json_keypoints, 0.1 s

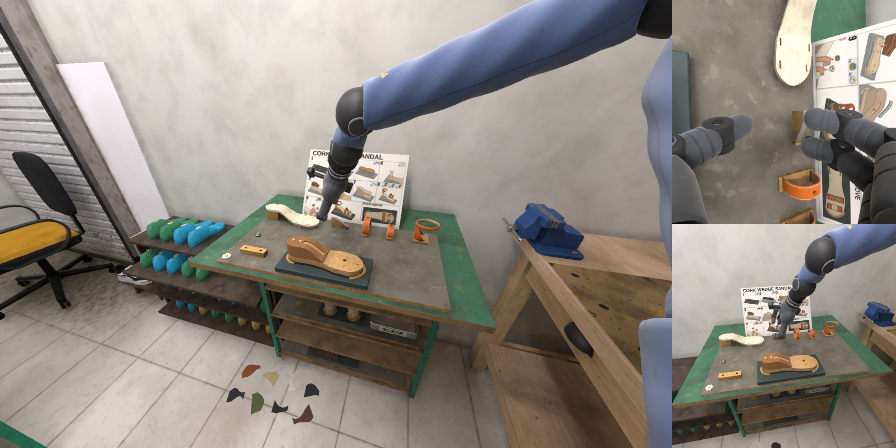R 824 -101 146, 55 12 -82, 77 -46 45, 48, tips 0 -42 170, 15 27 160, -15 28 160. Base. Head -9 30. Camera 145 -19 474, 85 -14 -50, -16 -99 0
{"arm": {"points": [757.3, -115.1, 244.6, 798.0, -85.6, 130.5, 849.8, -116.7, 161.0], "thumb": [0.0, -42.5, 169.8], "index": [15.2, 27.4, 160.3], "middle": [-15.2, 28.2, 160.3]}, "base": [0.0, 0.0, 0.000], "head": [-0.164, 0.518]}

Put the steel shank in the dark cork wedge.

{"arm": {"points": [794.7, -146.3, 234.1, 832.1, -111.6, 122.2, 875.6, -136.7, 141.9], "thumb": [0.0, -31.5, 158.8], "index": [15.2, 22.4, 160.3], "middle": [-15.2, 23.2, 160.3]}, "base": [0.0, 0.1, 0.000], "head": [-0.162, 0.521]}
